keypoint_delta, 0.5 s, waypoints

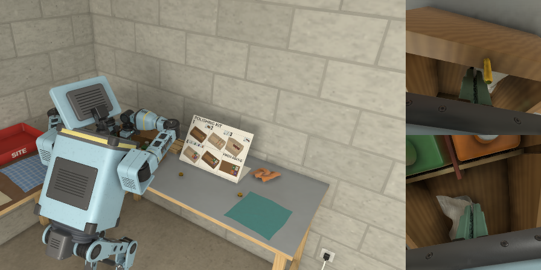R -411 1058 1757, -4 100 3, -38 1 -92, 3. L -499 1061 1798, 24 97 -11, 38 1 93, 3. Base. Camera 1137, 3 48 88, 100 -6 0

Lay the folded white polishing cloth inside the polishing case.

R493518480499501505496501496 L491519478503499507501500499 B500500500
